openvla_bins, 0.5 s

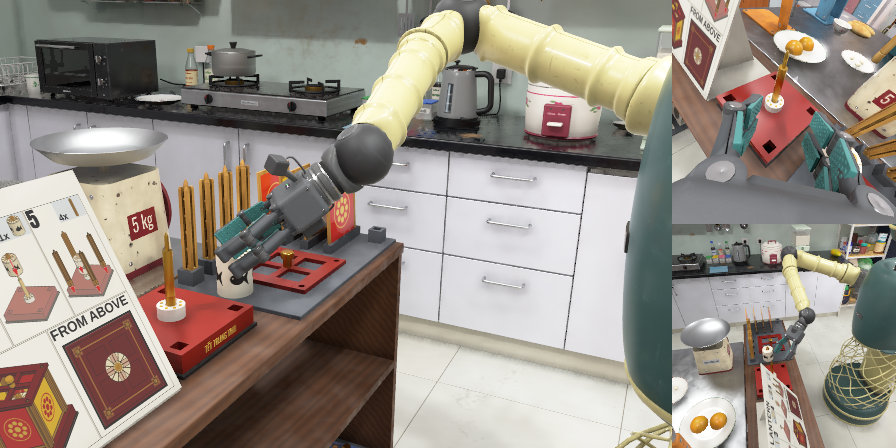R -147 36 980, -81 59 4, -18 -31 93, 64. Base. Camera 468, 1 -95 -31

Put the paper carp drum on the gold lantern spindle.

163 108 201 128 132 131 175 128 128 128
